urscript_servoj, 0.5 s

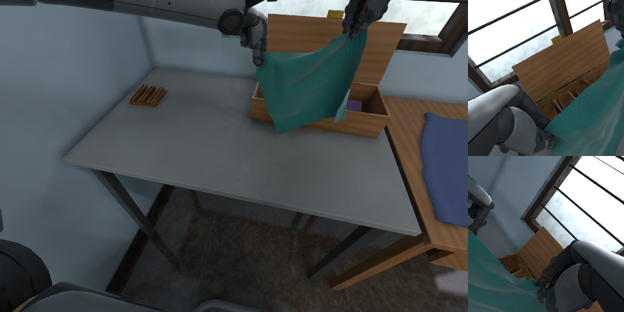R joints 104 74 -79 101 90 -53 33, 670 -138 350, 19 10 -98, 89 39 22, 0, tips 17 43 121, 24 57 125, 6 54 123, -14 43 56. L joints 124 62 -111 103 93 -40 67, 661 59 277, 4 -24 -97, -99 12 -7, 0, tips 15 -40 124, 24 -51 125, 6 -47 124, -14 -43 56. Torso joints 536. Base. Head 12 49. Camera 127 16 508, 65 13 -75, 20 -98 0
servoj([1.8119, 1.2845, -1.3843, 1.7584, 1.5675, -0.9283, 0.5778]) # right
rq_move(255) # right
set_thumb([0.017, 0.043, 0.121]) # right
set_index([0.024, 0.057, 0.125]) # right
set_middle([0.006, 0.054, 0.123]) # right
set_ring([-0.014, 0.043, 0.056]) # right
servoj([2.1601, 1.0813, -1.9353, 1.7954, 1.6222, -0.7055, 1.1669]) # left
rq_move(255) # left
set_thumb([0.015, -0.040, 0.124]) # left
set_index([0.024, -0.051, 0.125]) # left
set_middle([0.006, -0.047, 0.124]) # left
set_ring([-0.014, -0.043, 0.056]) # left
set_torso([0.536])
set_base([0.000, 0.000, 0.0000])
set_head([0.2025, 0.8506])

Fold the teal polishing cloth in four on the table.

servoj([1.8200, 1.2266, -1.4576, 1.8026, 1.3802, -1.0283, 0.9019]) # right
rq_move(254) # right
set_thumb([0.020, 0.062, 0.112]) # right
set_index([0.023, 0.044, 0.119]) # right
set_middle([0.006, 0.046, 0.118]) # right
set_ring([-0.013, 0.042, 0.057]) # right
servoj([2.2165, 1.0232, -1.9533, 1.6969, 1.6293, -0.8402, 1.0178]) # left
set_thumb([0.021, -0.071, 0.110]) # left
set_index([0.022, -0.034, 0.118]) # left
set_middle([0.006, -0.035, 0.117]) # left
set_ring([-0.013, -0.042, 0.057]) # left
set_base([0.000, 0.000, 0.0004])
set_head([0.2031, 0.8485])
